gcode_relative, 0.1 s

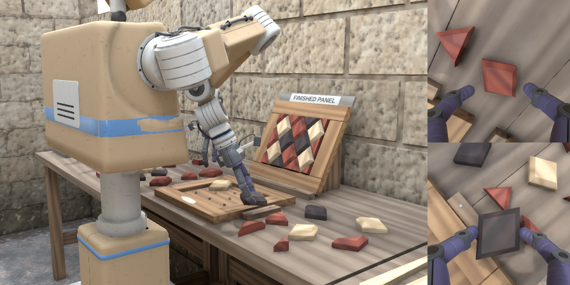R 293 -166 150, 32 -30 -90, -67 -74 0, 52, tips 0 -35 146, 0 34 146. L 483 301 136, -1 0 -100, 81 58 -1, 66, tips 0 42 146, 0 -41 146. Base. Camera -424 -1027 487, 56 81 -17, 82 -57 -1

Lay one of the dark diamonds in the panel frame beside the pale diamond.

T1 G91 G1 X5.3 Y27.1 Z-1.4 A0.0 B0.1 C9.3 S37.7
T2 G91 G1 X0.3 Y0.2 Z0.2 A0.0 B0.0 C0.0 S65.7
